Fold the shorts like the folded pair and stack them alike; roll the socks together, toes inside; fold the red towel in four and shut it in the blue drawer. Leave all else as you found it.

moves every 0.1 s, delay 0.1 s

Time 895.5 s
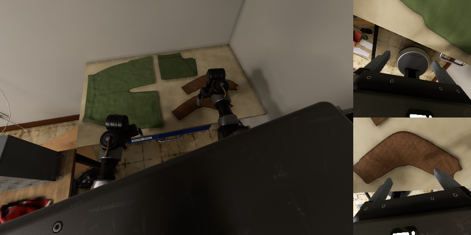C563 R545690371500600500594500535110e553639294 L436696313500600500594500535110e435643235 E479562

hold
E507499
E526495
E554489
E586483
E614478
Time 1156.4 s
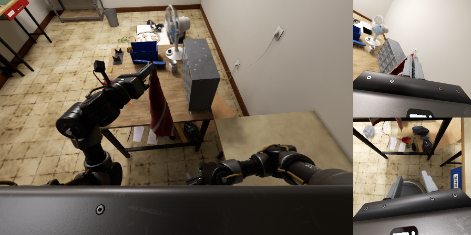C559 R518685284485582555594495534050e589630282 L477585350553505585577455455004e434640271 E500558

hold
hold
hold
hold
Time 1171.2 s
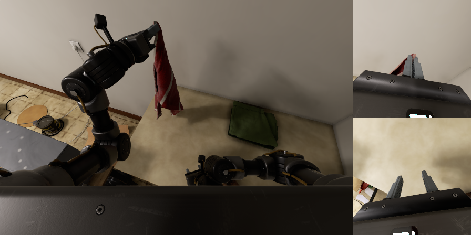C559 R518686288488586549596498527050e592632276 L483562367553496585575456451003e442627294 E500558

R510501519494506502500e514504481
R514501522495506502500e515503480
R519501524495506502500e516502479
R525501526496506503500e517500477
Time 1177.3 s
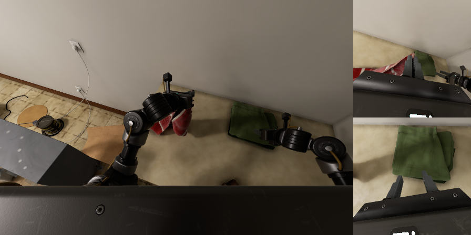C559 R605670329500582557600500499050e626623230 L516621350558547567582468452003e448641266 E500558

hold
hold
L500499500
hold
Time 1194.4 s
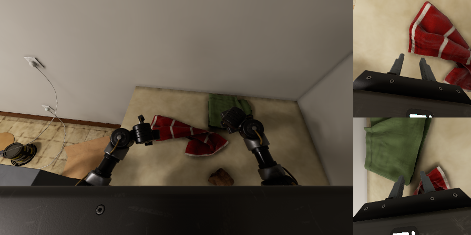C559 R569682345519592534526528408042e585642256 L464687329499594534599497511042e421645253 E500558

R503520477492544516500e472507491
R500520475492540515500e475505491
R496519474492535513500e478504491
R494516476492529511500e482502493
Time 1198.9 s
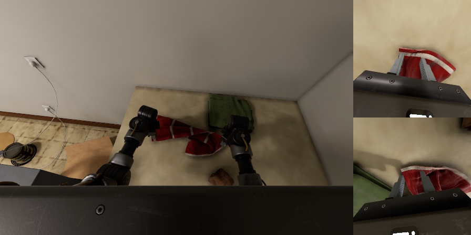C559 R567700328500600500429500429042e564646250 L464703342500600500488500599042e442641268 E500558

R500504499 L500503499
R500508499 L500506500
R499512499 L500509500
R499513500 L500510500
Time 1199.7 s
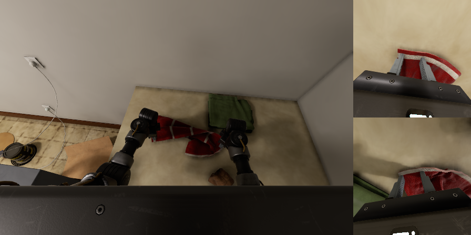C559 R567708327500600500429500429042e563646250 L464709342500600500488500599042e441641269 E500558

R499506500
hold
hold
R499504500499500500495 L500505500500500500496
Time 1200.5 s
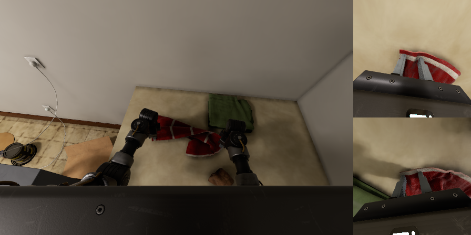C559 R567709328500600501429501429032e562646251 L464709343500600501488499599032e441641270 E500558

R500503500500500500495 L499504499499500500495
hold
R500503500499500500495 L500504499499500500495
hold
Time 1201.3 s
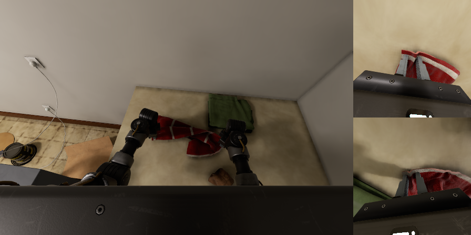C559 R567709328500600501429500429020e562646251 L464709343500600500488500599022e441640270 E500558

hold
L500504499499500500497
hold
R500503500499500500495 L500504499499500500497
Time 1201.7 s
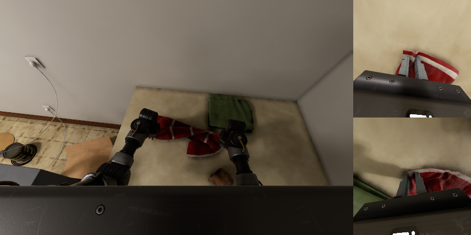C559 R567709328500600501429501429017e562646250 L464709343500600500488500599015e441641270 E500558

hold
hold
hold
R500503500500500500494 L500504499500500500493
R500503500500500500494 L500504499500500500493
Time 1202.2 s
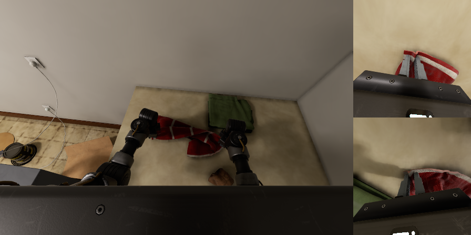C559 R567709328500600500429500429013e562646251 L464709343500600500488500599013e442640270 E500558

hold
hold
hold
R500503500500500500490 L499504499499500500490
hold
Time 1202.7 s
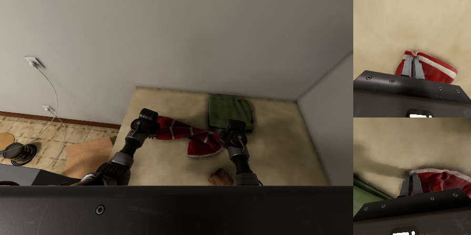C559 R567709328500600501429500430004e562646251 L464709343500600501488499599006e441641269 E500558

hold
L500504498
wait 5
Le506500498
hold
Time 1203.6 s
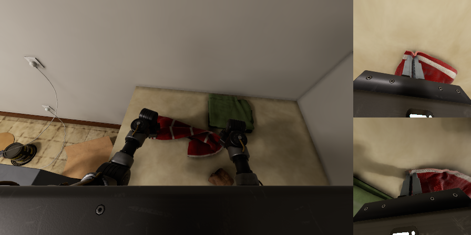C559 R567709328500600501429500430004e562646251 L464709343500600501488499599004e441641269 E500558

Le510500498
Le512500499
L500504499e512499501
R499502499 L500503499e510498502
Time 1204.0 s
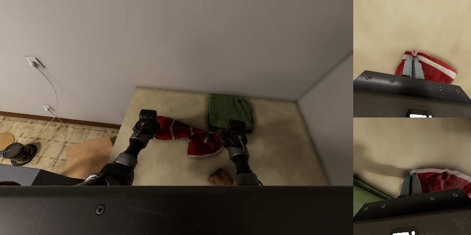C559 R567709328500600501429500430004e562646251 L464709343501600500488500599004e445640269 E500558

R499494499501497499500 L499495499501501500500
R499484499502494499500 L499485500502503500500
R499477500503492499500 L497477500503504500500
R498474499503492499500 L497474500503505500500
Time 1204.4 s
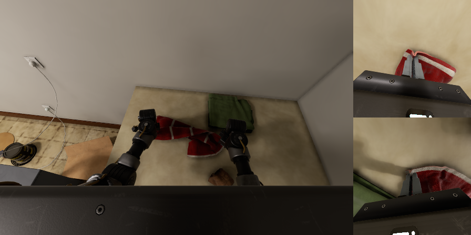C559 R567706327500600502432502427004e563646248 L464706342500600502490498599004e446640267 E500558

R498474500504491499500 L496474499504505500500
R497474501504491499500 L496475500504504500500
R496474502505490498500 L493474502506504500500
R493473503507490497500 L490473503508504499500
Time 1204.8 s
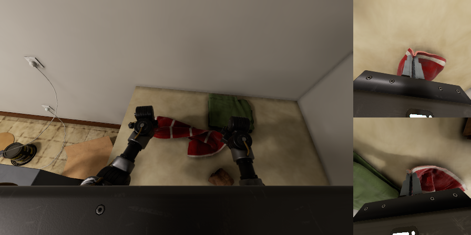C559 R566695327501600508441507419004e565646246 L463695342501600507496493600004e440642265 E500558

R489473503508490497500 L486472503509504499500
R486471503509490497500 L482472504509504500500
R483471504510490496500 L479471506510504500500
R481470506510489496500 L477470507510504500500
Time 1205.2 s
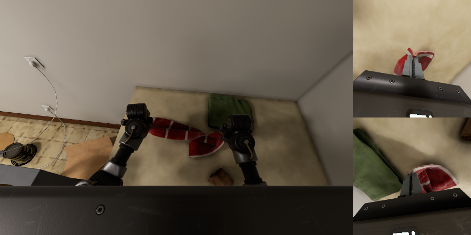C559 R562683329504598519454519413004e570646243 L457683344502598519501481598004e434643262 E500558

R480469507510489496500 L476469507511504499500
R480468507510489497500e513497506 L476469507511504500500
R480467507511490496500e516496510 L478468507511503500500
R481466507511492496500 L479466508512502500500
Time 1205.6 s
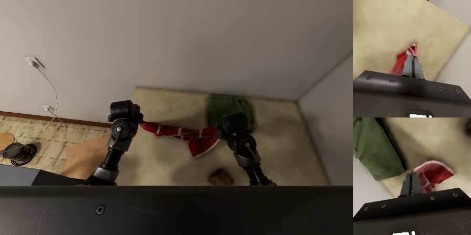C559 R554670331506594533469534411004e577645245 L447670346505594533507466594004e429644258 E500558

R482466508511494496500 L480466509512502499500
R482466509511495496500 L480466510512502500500
R482466510511496496500 L480466510512501500500
R483467511511496497500 L481466511512501500500
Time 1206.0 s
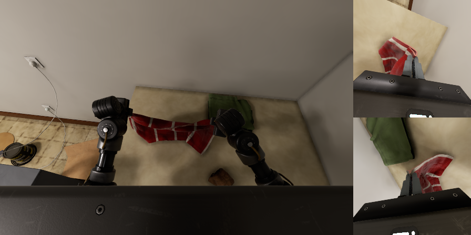C559 R546656334508587549479549415004e586642254 L439656350507587548509451587004e431645257 E500558

R484468511510496497500 L484468511511501500500e522498508
R487469511510496496500 L486469511510501500500e523496511
R490470511510497497500 L488471511510501499500e517495514
R492471511509498498500 L489471512510501499500e512494516
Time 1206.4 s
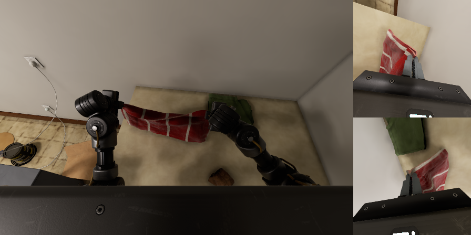C559 R539642339509579561487562423004e590637267 L432642354509579561510439578004e439644260 E500558

R492472511508499499500 L491473512509500500500e511494516
R492473512508500498500 L491473512508500500500
R494475512508500498500 L492475511508500499500
R496475512508500499500 L493475512508499499500
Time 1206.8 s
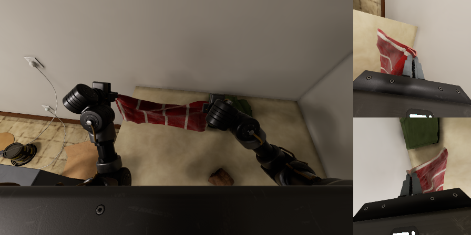C559 R536631343510570570490571430004e589633276 L428631359510571570510429570004e443641267 E500558

R497476512508500500500 L495476512507499499500e506492517
R497478511507500499500 L495478511507500499500e501492517
R497485508505500499500 L497485507e501494512
L499494503502500500500e500498504
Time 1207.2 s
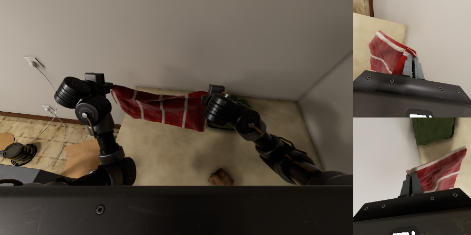C559 R534620349511562578491578439004e588628285 L425620365511562578509422561004e446637275 E500558

hold
hold
hold
hold
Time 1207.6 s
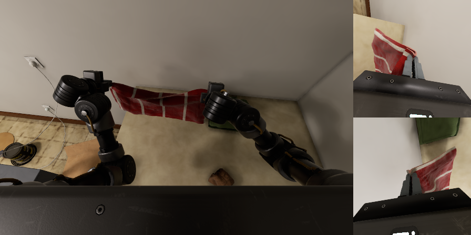C559 R534619349511561578491579439004e588628285 L425620365511562578509421561004e446637275 E500558

hold
hold
hold
L500499500
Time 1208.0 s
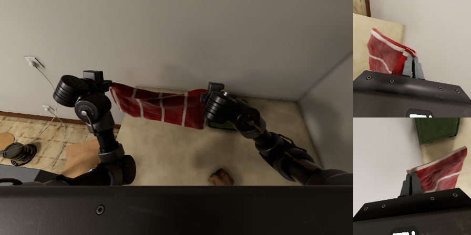C559 R534620349511561578491579439004e588628285 L425620365511562578509421561004e446637275 E500558

hold
hold
hold
hold
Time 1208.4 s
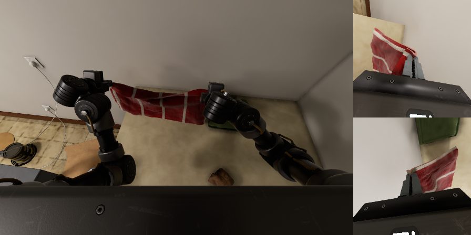C559 R534620349511561578491579439004e588628285 L425620365511562578509421561004e446637275 E500558

hold
hold
hold
hold
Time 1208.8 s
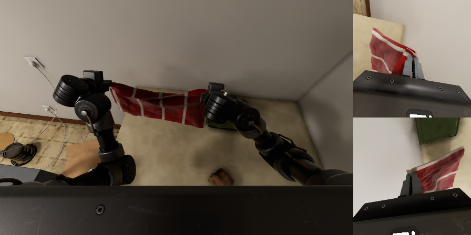C559 R534620349511561578491579439004e588628285 L425620365511562578509421561004e446637275 E500558

hold
hold
hold
hold
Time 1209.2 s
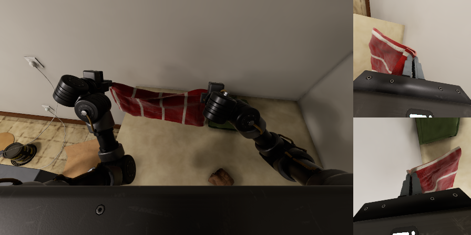C559 R534620349511561578491579439004e588628285 L425620365511562578509421561004e446637275 E500558

hold
hold
hold
hold
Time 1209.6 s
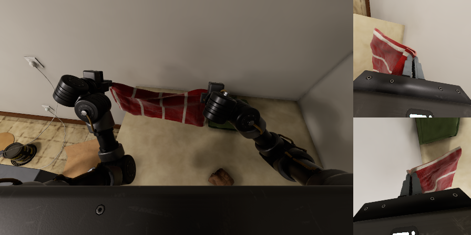C559 R534620349511561578491579439004e588628285 L425620365511562578509421561004e446637275 E500558

hold
hold
hold
hold
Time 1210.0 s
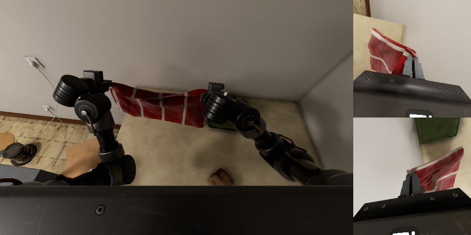C559 R534620349511561578491579439004e588628285 L425620365511562578509421561004e446637275 E500558

hold
hold
hold
hold
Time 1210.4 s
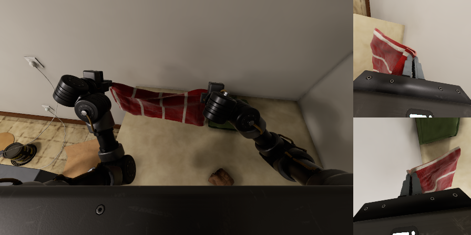C559 R534620349511561578491579439004e588628285 L425620365511562578509421561004e446637275 E500558

hold
hold
hold
hold
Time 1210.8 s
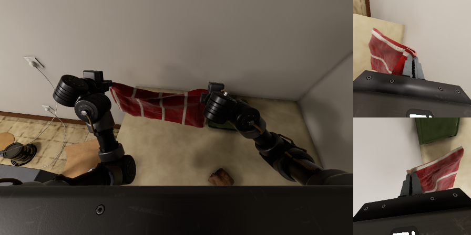C559 R534620349511561578491579439004e588628285 L425620365511562578509421561004e446637275 E500558

hold
hold
hold
hold
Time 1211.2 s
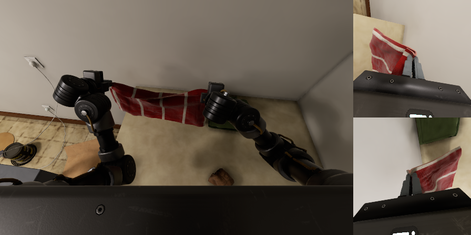C559 R534620349511561578491579439004e588628285 L425620365511562578509421561004e446637275 E500558

hold
hold
hold
hold
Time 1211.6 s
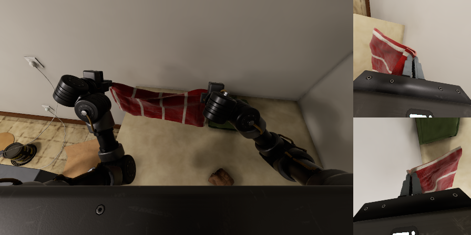C559 R534620349511561578491579439004e588628285 L425620365511562578509421561004e446637275 E500558

hold
hold
R502508505498499501500 L500508506498499501500
R503516511495499502500 L501517511496499502500
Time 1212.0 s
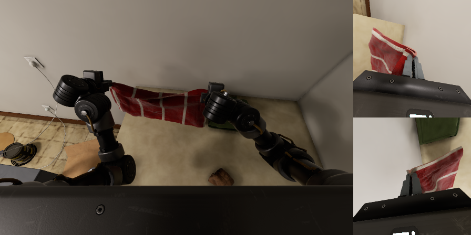C559 R534620349511561578491579439004e588628285 L425620365511562578509421561004e446637275 E500558

R503521513494499502500 L501521513494499503500
R503521511494499503500 L501520511494499503500
R502520508494499503500 L499521508493499503500
R501520504494499503500 L499521505493500502500
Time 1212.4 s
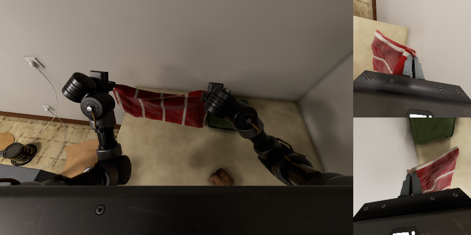C559 R535627354508568573489573433004e586632280 L425627370507568573511427568004e441638275 E500558

R501521502493499503500 L499522502493500503500
R501523500493499503500 L500523500493499503500
R500523496494499502500 L499524495493499503500
R499524491494499502500 L498524490494499502500
